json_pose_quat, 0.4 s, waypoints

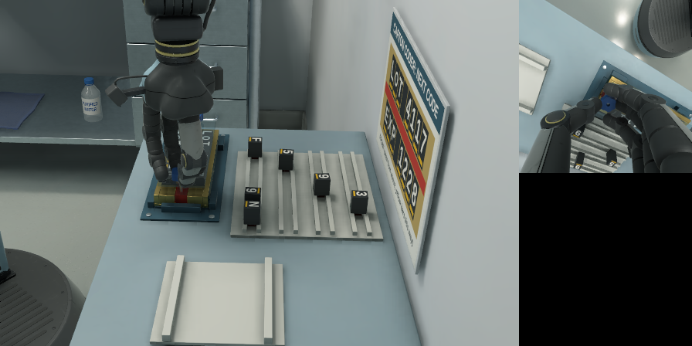R 681 129 73, -1 0 -100, -90 43 1, 20, tips 0 -18 175, 30 5 174, 0 25 179, -30 7 174. Base. Camera 1296 -446 572, -54 66 -52, 77 64 2
{"arm": {"position": [0.681, 0.129, 0.073], "rotation": [0.004, 0.536, -0.844, -0.001], "gripper": 0.020, "thumb": [0.000, -0.018, 0.175], "index": [0.030, 0.005, 0.174], "middle": [0.000, 0.025, 0.179], "ring": [-0.030, 0.007, 0.174]}, "base": [0.000, 0.000, 0.000]}

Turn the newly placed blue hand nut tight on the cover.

{"arm": {"rotation": [0.001, 0.404, -0.915, 0.002], "gripper": 0.005, "thumb": [0.000, -0.006, 0.170], "index": [0.030, 0.008, 0.175], "middle": [0.000, 0.007, 0.174], "ring": [-0.030, 0.010, 0.175]}, "base": [-0.001, 0.000, 0.001]}
